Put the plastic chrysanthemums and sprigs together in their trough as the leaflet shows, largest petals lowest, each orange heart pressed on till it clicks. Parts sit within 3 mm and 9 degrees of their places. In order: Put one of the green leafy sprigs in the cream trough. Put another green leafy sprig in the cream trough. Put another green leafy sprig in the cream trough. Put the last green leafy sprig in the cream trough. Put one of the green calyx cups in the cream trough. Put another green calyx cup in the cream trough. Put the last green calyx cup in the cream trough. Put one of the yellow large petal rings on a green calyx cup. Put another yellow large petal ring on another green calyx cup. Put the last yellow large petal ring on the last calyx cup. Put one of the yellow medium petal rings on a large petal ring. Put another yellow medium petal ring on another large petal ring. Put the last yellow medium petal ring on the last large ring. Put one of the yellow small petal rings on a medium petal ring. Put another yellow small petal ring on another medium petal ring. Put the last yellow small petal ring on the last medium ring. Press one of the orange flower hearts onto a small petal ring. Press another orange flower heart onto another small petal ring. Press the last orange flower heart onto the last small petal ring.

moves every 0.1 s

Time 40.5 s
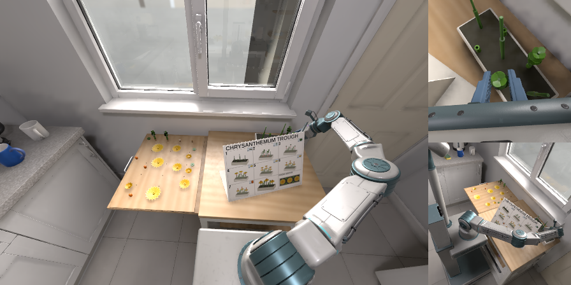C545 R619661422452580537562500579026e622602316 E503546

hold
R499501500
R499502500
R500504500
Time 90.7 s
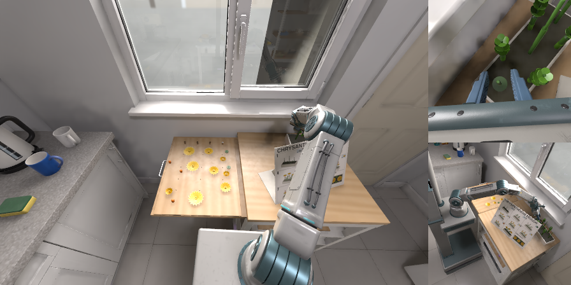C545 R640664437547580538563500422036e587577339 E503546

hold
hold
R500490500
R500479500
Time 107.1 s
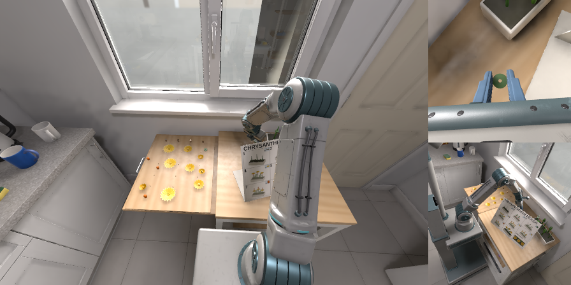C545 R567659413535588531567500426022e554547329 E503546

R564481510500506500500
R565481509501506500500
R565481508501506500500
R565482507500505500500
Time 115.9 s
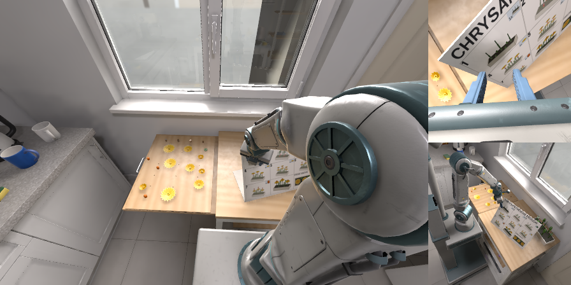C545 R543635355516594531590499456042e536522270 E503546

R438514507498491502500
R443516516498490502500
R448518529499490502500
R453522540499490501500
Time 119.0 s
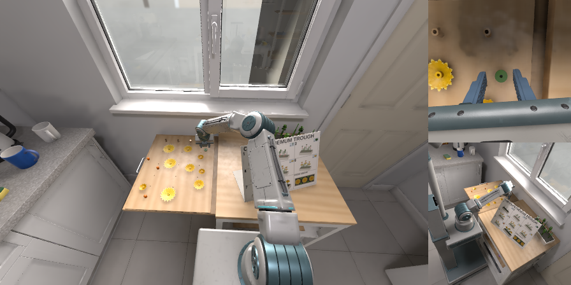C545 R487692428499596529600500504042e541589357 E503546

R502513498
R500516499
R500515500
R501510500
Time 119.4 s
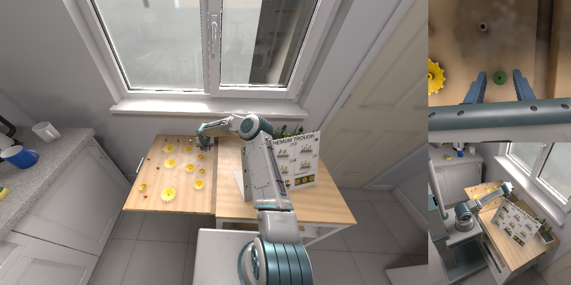C545 R487698428499596529600500504042e540593358 E503546

R500505500
hold
hold
R501500500500500500460
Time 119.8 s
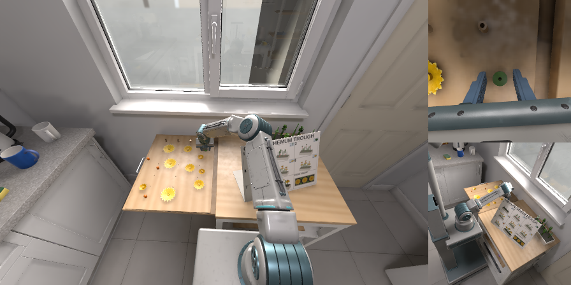C545 R487699427499596529600500504042e540593358 E503546

R501500500500500500460
R500500500500500500463
hold
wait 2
R501490500e504496499
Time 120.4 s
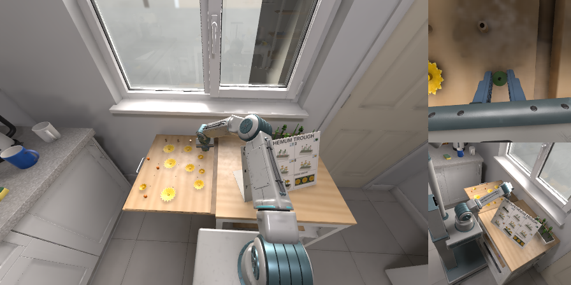C545 R487699428499596529600500504023e540593358 E503546

R503479500e507488497
R512467500500502500500e513479494
R523462500500503500500e520473491
R540461501500505500500e529471488
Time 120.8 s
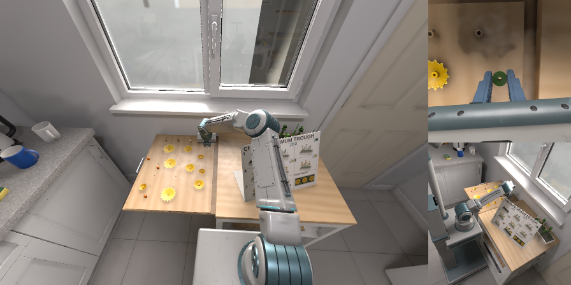C545 R492687428499595530600500502023e545585355 E503546

R553464501500507500500e533471486
R560467502500509500500e536474484
R561470502499509500500e535477483
R562472501499509500500e534480482
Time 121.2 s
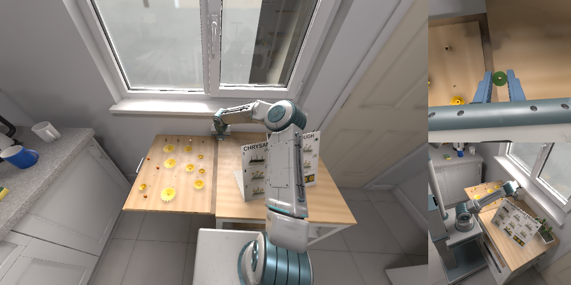C545 R516673429503595530600500490023e560574349 E503546

R563472502500509500500e532482481
R563473501500509499500e531485481
R563473502500509499500
R563474502500509500500
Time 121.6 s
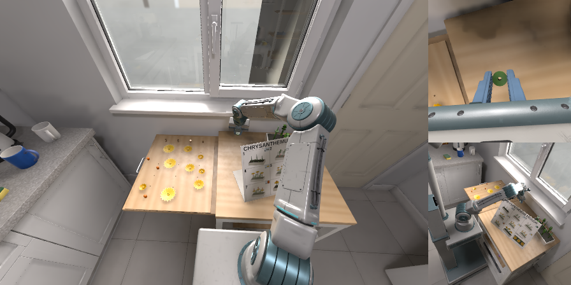C545 R542661430507595529597500478023e573567340 E503546

R563474502500509500500
R563474502500509500500e524495484
R563474502500509500500e523498485
R563474502500509500500e521500487
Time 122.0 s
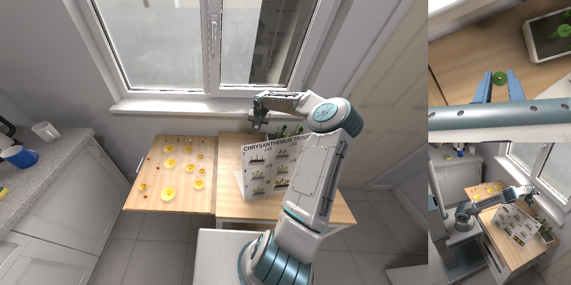C545 R569650431510596528594500465023e583564333 E503546

R563474502500509500500e518501489
R563474502500509500500e516503492
R563475502500509499500e515506495
R563476502500509499500
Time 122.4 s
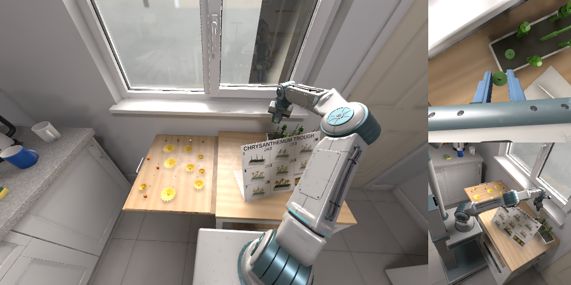C545 R595639432514596526588500453023e590565329 E503546

R563479502500509500500
R561483502500509500500
R556490502500508499500
R542503502500506499500
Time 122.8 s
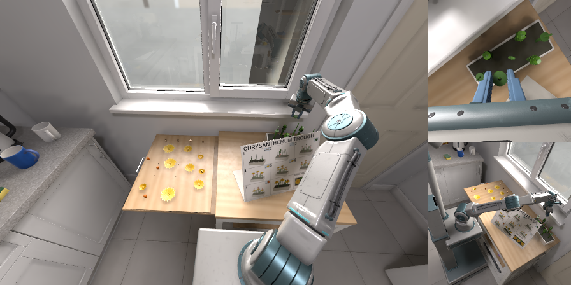C545 R621632432517596524582500442023e594572332 E503546

R526515502500504499500
R512521501
R504519500
R500511500e506506498
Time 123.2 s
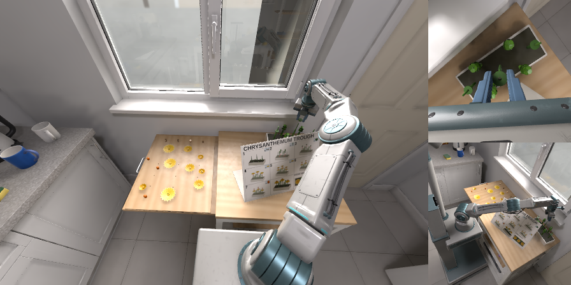C545 R628640433518596523580499439023e596577333 E503546

R500504500e504503498
hold
hold
hold
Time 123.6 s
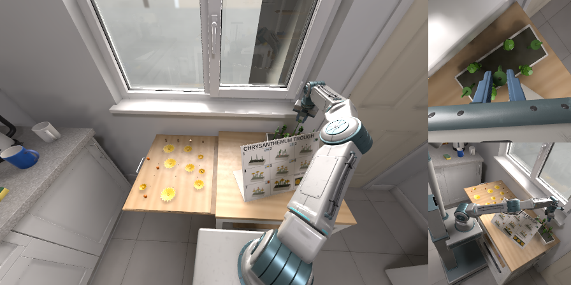C545 R628641433518596523580499439023e597578333 E503546

hold
R500501500
R500503501
R500505501
R501506501
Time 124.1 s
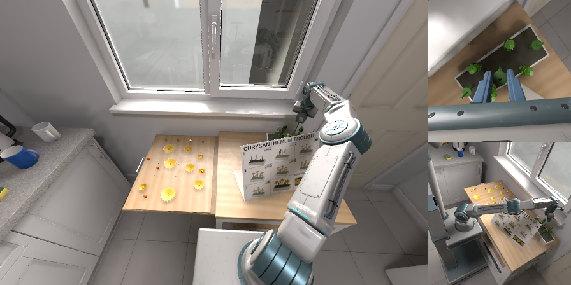C545 R628642433518596523580499439023e597579333 E503546

R501505501
R502504502
R501503502
hold
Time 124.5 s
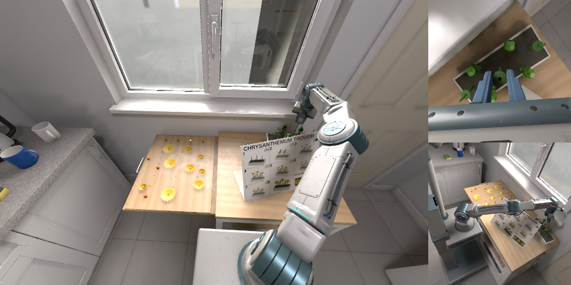C545 R629644434518596523580499439023e597580334 E503546

R500501500
R501501500
R501503500
R500505501
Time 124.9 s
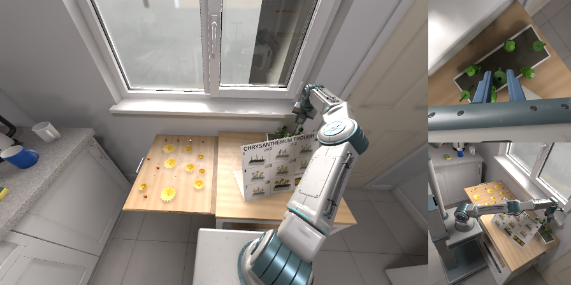C545 R629644434518596523580499439023e597581334 E503546

R500507501
R500506501
R500506500
R500507500
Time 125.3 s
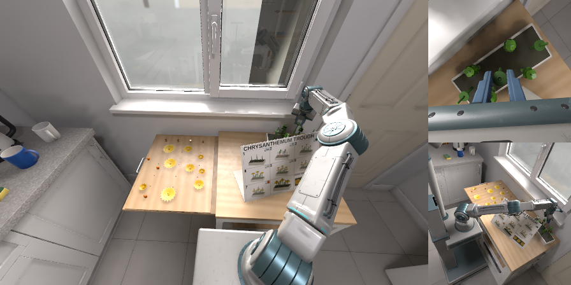C545 R629647434518596523580499439023e598581335 E503546

R500507500
R500506500
R500506500
R500506500
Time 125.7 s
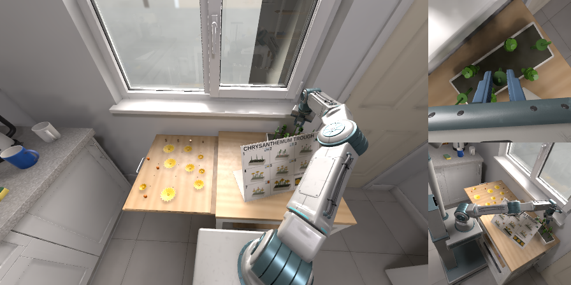C545 R629650434518596523580499439023e598582335 E503546

R500506500
R500505500
R500506500
R500506500
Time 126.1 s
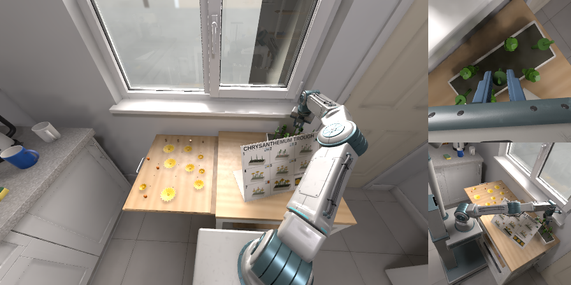C545 R629652434518596523580499439023e598583335 E503546

R500506500
R500506500
R500506500
R500506500
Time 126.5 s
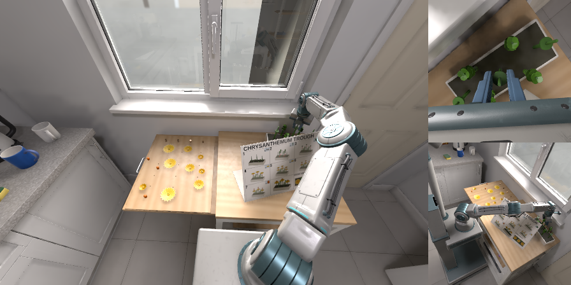C545 R629655434518596523580499439023e599584335 E503546

R500504500500500500512
hold
R500501500
hold
hold
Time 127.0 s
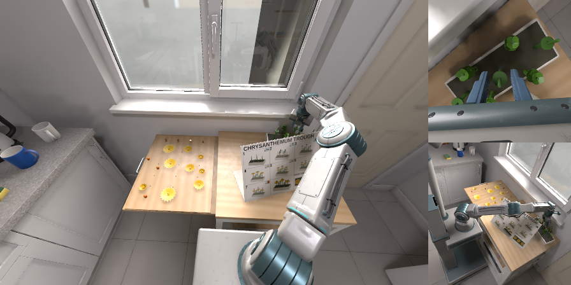C545 R629656434518596523580499440035e599584335 E503546

hold
R500489500
R500478500
R499464500
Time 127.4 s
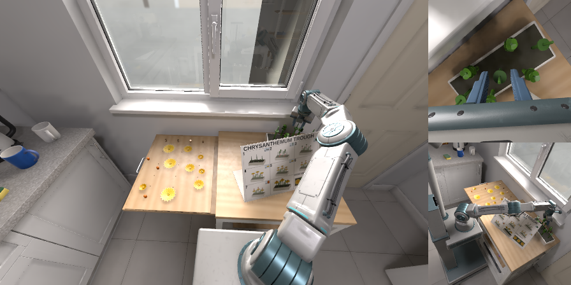C545 R629650434518596523580499439035e598582335 E503546

R496458499
R487461495e496480491
R473471490500498501540
R457484484499496501540
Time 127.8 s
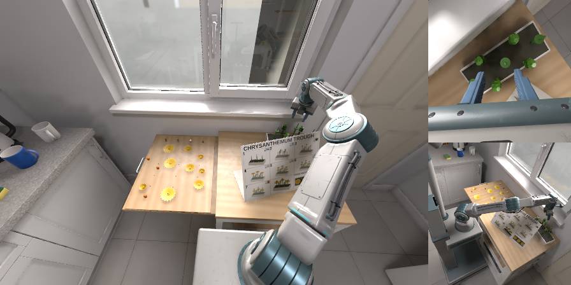C545 R621635431517596524581500441062e596574331 E503546

R444494480499496501540
R436502478499495501523
R435505477499495501500e487470483
R436508476498495501500e486475487
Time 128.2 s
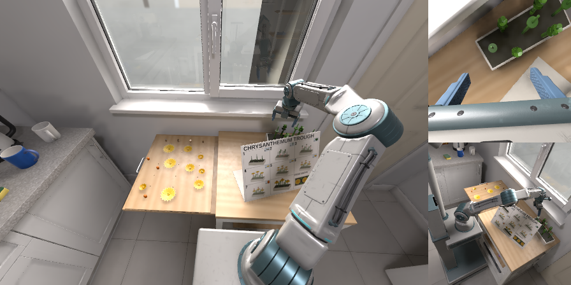C545 R598636423515596524584500446098e591559323 E503546

R435509477498495501500e483478490
R435509477498495501500e480481493
R435509478499495501500e480484495
R436510478499494501500
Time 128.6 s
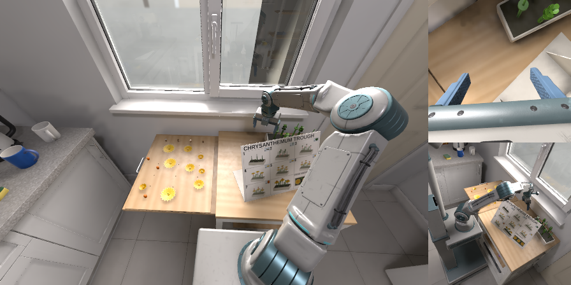C545 R567640412513596523588500453098e583550319 E503546

R436510478498494501500
R435511478498495501500
R436512478498495501500e477493506
R437513477499495501500e479496507
